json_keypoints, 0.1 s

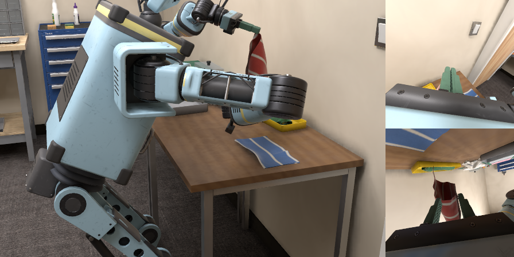R 449 18 943, 56 80 -21, -82 58 0, 40. L 533 119 1173, 77 -55 -31, -60 -79 -9, 2. Base. Camera -175 -1351 1381, 28 90 -34, 95 -31 -1
{"right": {"points": [381.7, -78.2, 968.2, 473.7, 0.4, 942.4, 424.4, 35.1, 942.6]}, "left": {"points": [440.0, 185.7, 1209.6, 526.4, 110.7, 1171.9, 539.4, 127.8, 1173.7]}, "base": [0.0, 0.0, 0.000]}

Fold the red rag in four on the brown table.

{"right": {"points": [383.7, -49.8, 963.2, 476.5, 27.3, 937.4, 430.6, 61.4, 937.6]}, "left": {"points": [440.0, 186.0, 1209.4, 526.4, 110.9, 1171.7, 539.4, 128.1, 1173.5]}, "base": [-0.1, 0.0, 0.000]}
